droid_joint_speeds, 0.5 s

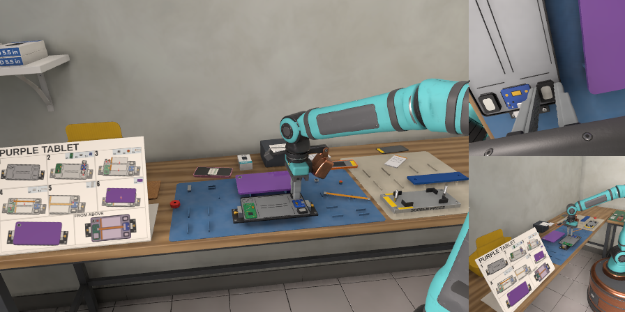R joints -26 -10 122 0 68 121, 480 208 42, 0 0 -100, 100 -8 0, 21. Base. Camera -385 520 614, 89 -13 -43, -16 -99 -5

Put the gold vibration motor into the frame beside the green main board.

[0.00, -0.01, -0.02, -0.01, 0.02, -0.01, 0.67, 0.000, 0.000, 0.000]
